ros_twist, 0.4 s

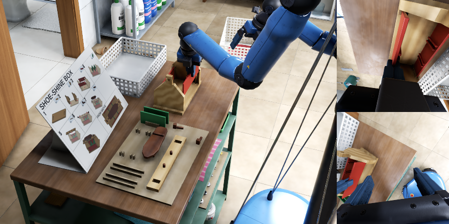R 398 -186 201, 42 4 -91, -56 -78 -29, 94. L 528 16 131, 6 -25 -97, 97 23 0, 5. Base. Camera -273 1386 1152, 44 -66 -61, -83 -56 1

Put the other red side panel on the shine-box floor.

right_twist: {linear: {x: 0.000, y: 0.000, z: 0.000}, angular: {x: 0.00, y: 0.00, z: 0.00}}
right_gripper: {position: 0.094}
left_twist: {linear: {x: 0.000, y: -0.001, z: -0.067}, angular: {x: 0.00, y: 0.00, z: 0.00}}
left_gripper: {position: 0.000}
cmd_vel: {linear: {x: 0.000, y: 0.000}, angular: {z: 0.000}}
